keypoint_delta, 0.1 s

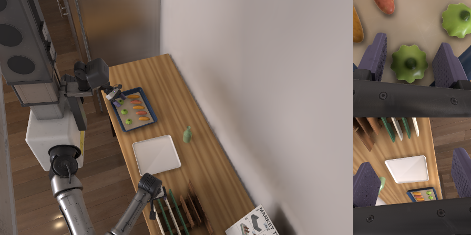R -39 1301 523, 4 100 7, -96 6 -28, 94. L -302 1689 1385, 69 66 -31, -41 0 -91, 61. Base. Camera 2579, 4 80 60, 100 -5 0

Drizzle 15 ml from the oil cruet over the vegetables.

L500493500
